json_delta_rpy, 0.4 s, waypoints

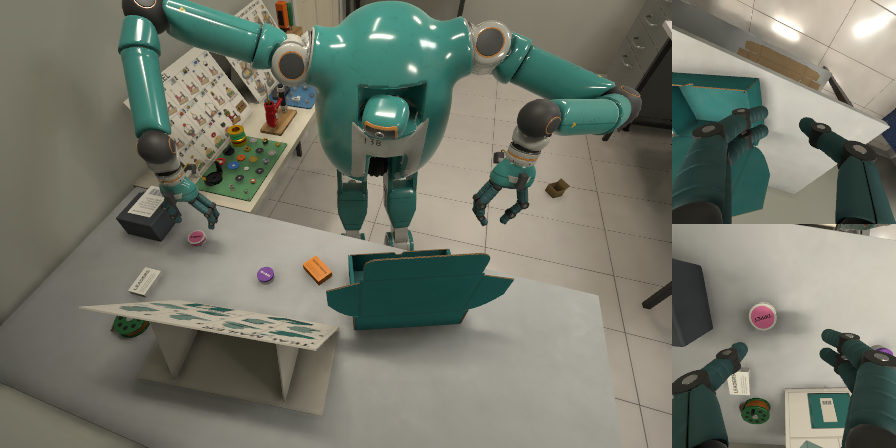R 280 -527 891, 2 0 -100, 19 98 1, 82, tips 0 -50 146, 12 49 146, -12 49 146. L 381 214 957, 21 -13 -97, 2 99 -13, 34, tips 0 26 145, 12 -25 147, -12 -25 146. Base. Camera 894 -148 1580, -64 -1 -77, 4 100 -4

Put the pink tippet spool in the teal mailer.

{"right": {"position": {"x": -17.0, "y": -33.7, "z": -1.9}, "rotation": {"roll": -0.2, "pitch": 0.1, "yaw": -0.1}, "thumb": {"thumb_x": 0.0, "thumb_y": 0.2, "thumb_z": -0.1}, "index": {"index_x": 0.0, "index_y": 0.3, "index_z": 0.0}, "middle": {"middle_x": 0.0, "middle_y": 0.6, "middle_z": -0.1}}, "left": {"position": {"x": -0.3, "y": -1.0, "z": -0.2}, "thumb": {"thumb_x": 0.0, "thumb_y": -0.1, "thumb_z": -0.4}, "index": {"index_x": 0.0, "index_y": 0.4, "index_z": -0.1}, "middle": {"middle_x": 0.0, "middle_y": -0.5, "middle_z": -0.1}}, "base": {"forward": 0.0, "left": -0.2, "turn_left": 0.0}}
